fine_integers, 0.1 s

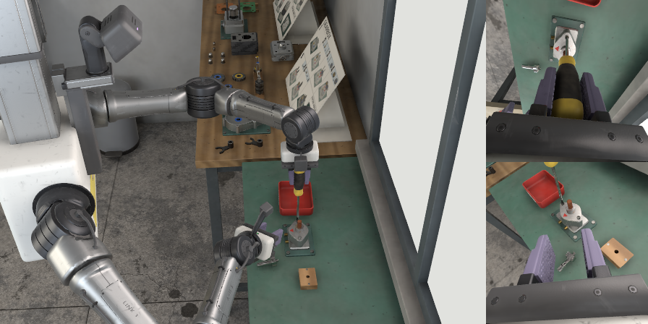R 507 -135 155, 64 64 -42, 71 -70 0, 36. L 621 2 208, 0 0 -100, 98 -19 0, 29. Base. Camera 249 -1225 1280, 14 77 -62, 98 -21 -4
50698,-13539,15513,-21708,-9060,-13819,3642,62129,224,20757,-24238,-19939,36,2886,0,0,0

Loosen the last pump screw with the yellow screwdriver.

50679,-13556,15529,-21709,-9061,-13816,3642,62129,60,20557,-18401,-25498,14,14,-2,-5,-1
